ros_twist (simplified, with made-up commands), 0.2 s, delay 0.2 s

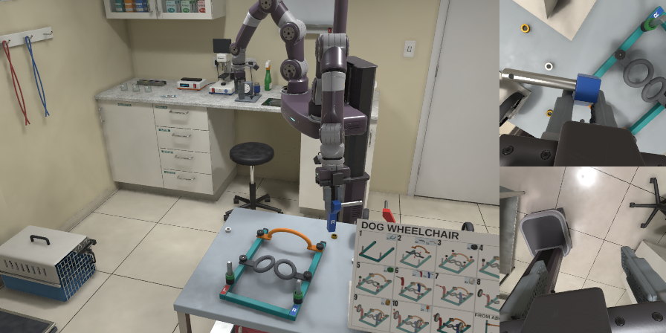R 278 -386 335, 0 0 -100, 0 -100 0, 94. L 182 571 235, 1 23 -97, 100 -7 0, 25. Base. Camera 653 1548 898, -19 -88 -44, -97 22 -2

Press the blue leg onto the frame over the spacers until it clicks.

right_twist: {linear: {x: 0.002, y: 0.000, z: -0.001}, angular: {x: 0.00, y: 0.00, z: 0.00}}
right_gripper: {position: 0.094}
left_twist: {linear: {x: 0.194, y: 0.157, z: -0.005}, angular: {x: 0.03, y: 0.04, z: -0.67}}
left_gripper: {position: 0.000}
cmd_vel: {linear: {x: 0.000, y: 0.000}, angular: {z: 0.00}}
